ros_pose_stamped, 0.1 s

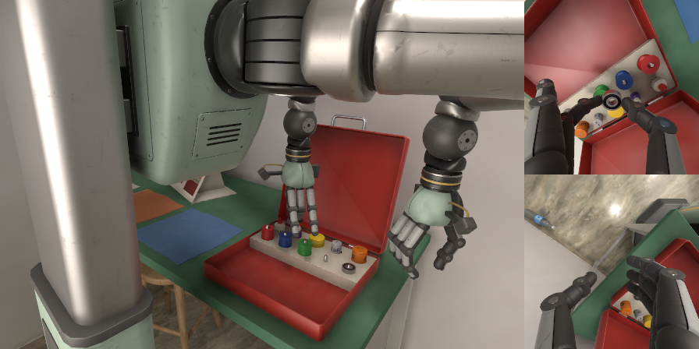R 339 -349 151, 0 0 -100, -77 64 0, 44, tips 0 -31 145, 23 30 146, 0 30 147, -23 30 146. L 355 -35 130, 0 0 -100, 56 83 0, 26, tips 0 23 145, 23 -87 141, 0 -20 146, -23 -87 141. Base. Camera -240 -490 481, 69 66 -31, 70 -72 2
right_pose: {position: {x: 0.3390, y: -0.3488, z: 0.1513}, orientation: {x: 0.423, y: -0.906, z: 0.001, w: 0.001}}
right_gripper: {position: 0.0436}
right_thumb: {thumb_x: 0.0000, thumb_y: -0.0315, thumb_z: 0.1449}
right_index: {index_x: 0.0230, index_y: 0.0299, index_z: 0.1465}
right_middle: {middle_x: 0.0000, middle_y: 0.0298, middle_z: 0.1468}
right_ring: {ring_x: -0.0230, ring_y: 0.0297, ring_z: 0.1464}
left_pose: {position: {x: 0.3549, y: -0.0354, z: 0.1296}, orientation: {x: -0.294, y: -0.956, z: 0.000, w: 0.002}}
left_gripper: {position: 0.0261}
left_thumb: {thumb_x: 0.0000, thumb_y: 0.0234, thumb_z: 0.1446}
left_index: {index_x: 0.0230, index_y: -0.0871, index_z: 0.1413}
left_middle: {middle_x: 0.0000, middle_y: -0.0204, middle_z: 0.1463}
left_ring: {ring_x: -0.0230, ring_y: -0.0871, ring_z: 0.1413}
base: {forward: 0.0000, left: 0.0000, turn_left: 0.000}

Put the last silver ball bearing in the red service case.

right_pose: {position: {x: 0.3389, y: -0.3489, z: 0.1514}, orientation: {x: 0.423, y: -0.906, z: 0.001, w: 0.001}}
right_thumb: {thumb_x: 0.0000, thumb_y: -0.0306, thumb_z: 0.1447}
right_index: {index_x: 0.0230, index_y: 0.0303, index_z: 0.1468}
right_middle: {middle_x: 0.0000, middle_y: 0.0302, middle_z: 0.1469}
right_ring: {ring_x: -0.0230, ring_y: 0.0301, ring_z: 0.1466}
left_pose: {position: {x: 0.3621, y: -0.0730, z: 0.1264}, orientation: {x: -0.336, y: -0.942, z: -0.001, w: -0.002}}
left_gripper: {position: 0.0112}
left_thumb: {thumb_x: 0.0000, thumb_y: 0.0146, thumb_z: 0.1417}
left_index: {index_x: 0.0230, index_y: -0.0882, index_z: 0.1409}
left_middle: {middle_x: 0.0000, middle_y: -0.0082, middle_z: 0.1423}
left_ring: {ring_x: -0.0230, ring_y: -0.0882, ring_z: 0.1409}
